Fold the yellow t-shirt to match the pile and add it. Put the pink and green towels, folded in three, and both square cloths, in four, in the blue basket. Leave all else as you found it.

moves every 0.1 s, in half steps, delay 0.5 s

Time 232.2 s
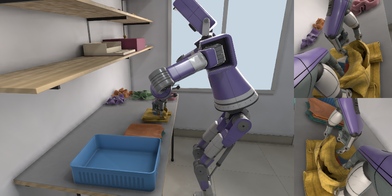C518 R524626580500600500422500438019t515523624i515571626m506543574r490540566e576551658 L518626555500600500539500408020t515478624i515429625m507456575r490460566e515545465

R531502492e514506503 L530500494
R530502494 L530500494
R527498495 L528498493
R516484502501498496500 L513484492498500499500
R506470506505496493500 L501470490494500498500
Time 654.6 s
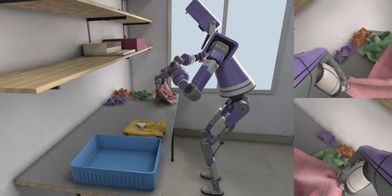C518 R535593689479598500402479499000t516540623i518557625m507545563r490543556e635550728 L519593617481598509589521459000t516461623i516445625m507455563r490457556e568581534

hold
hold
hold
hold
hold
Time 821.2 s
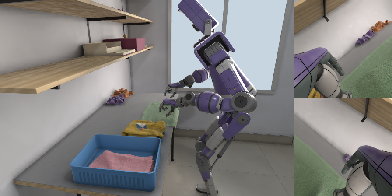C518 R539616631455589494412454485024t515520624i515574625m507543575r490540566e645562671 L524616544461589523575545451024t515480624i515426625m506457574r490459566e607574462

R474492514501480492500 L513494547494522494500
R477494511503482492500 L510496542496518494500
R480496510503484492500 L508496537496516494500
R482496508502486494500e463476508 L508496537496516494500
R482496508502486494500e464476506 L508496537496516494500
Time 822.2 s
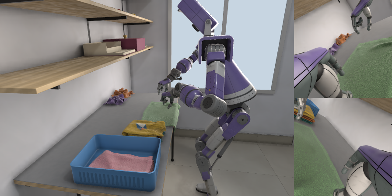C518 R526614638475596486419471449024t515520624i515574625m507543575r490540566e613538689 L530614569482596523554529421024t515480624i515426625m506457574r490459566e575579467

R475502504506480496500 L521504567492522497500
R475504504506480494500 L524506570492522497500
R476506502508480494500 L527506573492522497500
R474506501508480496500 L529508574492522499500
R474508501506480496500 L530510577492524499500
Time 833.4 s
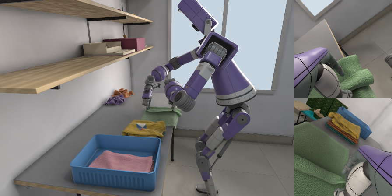C518 R497626590497599486475486404025t515519624i515574625m507543574r490540566e558554659 L544626582497599486480486403025t515481624i515425625m506456574r490460566e547581493

hold
hold
hold
hold
L500498500
hold
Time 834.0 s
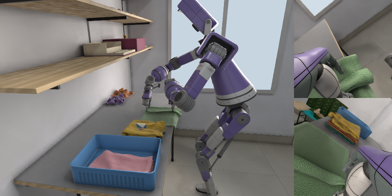C518 R497626589497599486475486404033t515514624i515580625m507543574r490540566e558554658 L544626582497599486480486403033t515486624i515420625m506456574r490460566e547581493

hold
L500502500
R502502501 L504504501
R504506499 L506508500
R504508499 L506508500
R504508499 L506508502
R504508499 L508508503
R504508499 L508508503
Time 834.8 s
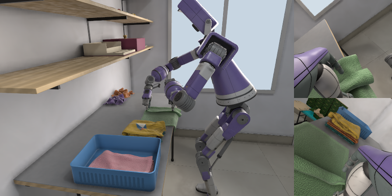C518 R497626589497599486475486404033t515514624i515580625m507543574r490540566e558554658 L544626582497599486480486403033t515486624i515420625m506456574r490460566e547581493

R504508499 L506508500
R503506497 L506508500
R501504492 L502506494
R500502487 L498502489
R497500484 L496500482
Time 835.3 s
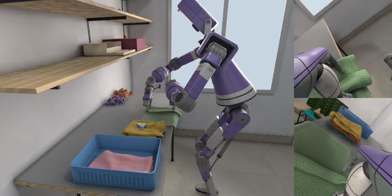C518 R499629589497599486475486404033t515514624i515580625m507543574r490540566e559555658 L546629583497599486480486403033t515486624i515420625m506456574r490460566e548582493

R496500482 L495500477
R496500482 L495500477
R495500479 L494500476
R495500479e488496487 L494500476
R495500477e488496487 L494500475
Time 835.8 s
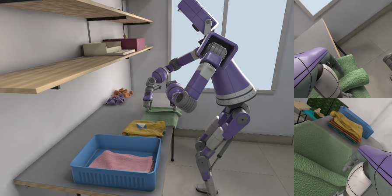C518 R499629587497599486475486404033t515513624i515580625m507543574r490540566e558556657 L546630580497599486480486403033t515486624i515420625m506456574r490460566e549581491

R495500477e490498488 L496500475
R495500479e490500486 L494500475
R495500479e490500486 L494500475
R495500477e492500487 L494502475
R495502477e493502485 L496502475
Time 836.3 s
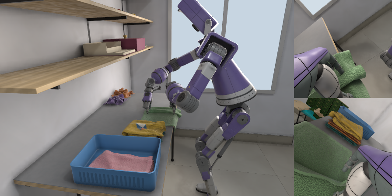C518 R498630581497599487475486404033t515513624i515580625m507543574r490540566e555556654 L545630574497599486480486403033t515486624i515420625m506456574r490460566e550579485

R495500477e491500484 L494500475
R495500477 L495500473
R494500475 L494500475
R494500476 L494500475
R495500479t501500500 L494500475
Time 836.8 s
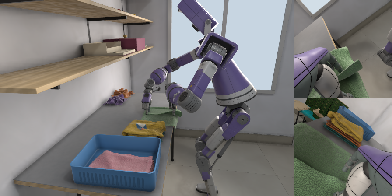C518 R496630575497599486475486404033t515513624i515580625m507543574r490540566e552556650 L544630567497599486480486403033t515486624i515419625m506456574r490460566e551576479

R497500480 L494500476i500501500
R496500482 L495502479
R497500484 L497502484
R498498487t500501500 L497498486
R497488490 L498488489
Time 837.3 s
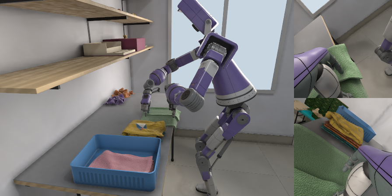C518 R495630569497599487475486404034t515513624i515580625m507543574r490540566e550556645 L542630560497599486480486403033t515486624i515419625m506456574r490460566e552572473

R496476492 L499478491
R498470493 L498472493
R500470494 L498470493
R498470493e492476506 L498470493
R498474493e492476504 L498472493
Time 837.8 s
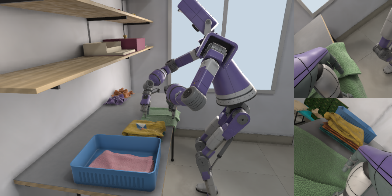C518 R494629565497599487475486404033t515513624i515580625m507543574r490540566e549556642 L541629556497599486479486403033t515486624i515420625m506456574r490460566e553569469

R499484496 L498482495
R501494498 L499494497
hold
hold
hold
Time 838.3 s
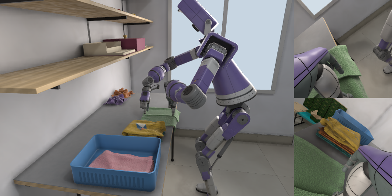C518 R494621564497599487475486404033t515513624i515580625m507543574r490540566e546551644 L541621554497599486480486403033t515486624i515420625m506456574r490460566e552565466

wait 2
R500500500
hold
R503498503 L496498494502500501500
R514492515503502499500i500499500 L481490476507500498500
R525488530504502499500t500501500 L467482456510500497500t500499500i500501500
R532482541506502500500t500507500i501493500m500500499r500500499 L457478442511500498500t500493500i500507500m500500499r500500499
R537482545507502498500t500502500i500498500m499500500r500499500 L453476436511500498500t500499500i500501500m500501500r500500501
R539482546508502496500t500505500i500495500r500500499e515460546 L449476435511500498500t500499500i500501500r500500501
R540484538508502496500t499499500i499501500r500500501e514462539 L448478443511500498500t500501500m500500501
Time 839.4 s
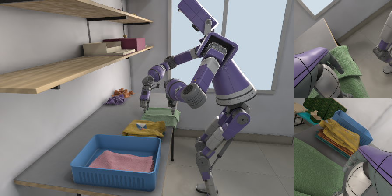C518 R495620564497599487475486404033t515513624i515580625m507543574r490540566e547549645 L540620553497599487479487403033t515486624i515420625m506456574r490460566e553562464

R536488524507502498500 L452484457511500498500
R536492513507502498500t500499500i500501500 L453490471511500498500i500501500r500500499
R539496499505502498500 L452496485t500495500i500506500m500500499
R540500489t500501500 L452500498t500499500i500501500m500500499e479512518
R544504484503500499500 L447502506500502500500t500499500m499500500e472516524
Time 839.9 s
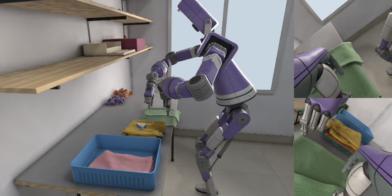C518 R504615575498600493472493404026t515518624i515575625m506543574r490540565e551540658 L528614537500600498479498402029t515484624i515423625m506457574r490460567e557549453

R550506480504500499500t500502500i500498500 L444502508502502501500i500499500m500500501
R555508477505500498500t500506499i500494499m500500499r500500498 L443502510
R557508476t500501500i500499500m501500500r500500499 L439502510502500501500
R555508477503500497500 L443502511t500499500
R550508478505498498500i500501500r500500501 L447502513
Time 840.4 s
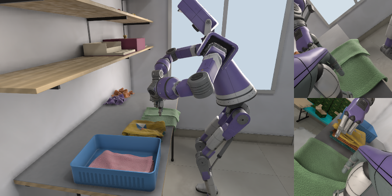C518 R514614576499600497471497404027t515517624i515576625m506543574r490540566e552536661 L515612533501600504479504402025t515481624i515426626m506457574r490460566e554549456

R544506478 L455504512502500501500i500501500
R535508474503500499500e495518485 L465506509
R524510462503500499500e485520471 L473510510
R515512446503498499500e476526455 L479514512500500500500
R505514425503498499500e469530434 L480520514
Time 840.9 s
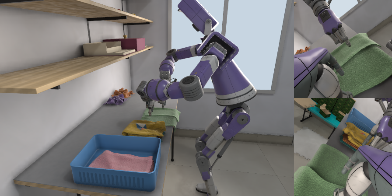C518 R529616571501600501471501404024t515519624i515575625m507543574r490540565e553541660 L500613535501600506478506403026t515482624i515425626m506457575r490460566e546555465

R499516408502498501500e463530414 L482526515
R492516397502498501500e465528402 L486528514
R491516401502498501500 L489528513
R492510416502498501500t500501500 L490522511
R494508439502498501500 L494518511
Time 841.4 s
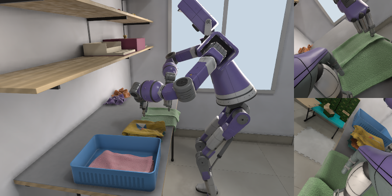C518 R536619560501600504472504404025t515519624i515574625m507543574r490540566e548547650 L492615538502600507478507403025t515481624i515426626m506457575r490460566e541559472

R497504467500498500500 L498510506
hold
L500500500
hold
R500504500 L499504502
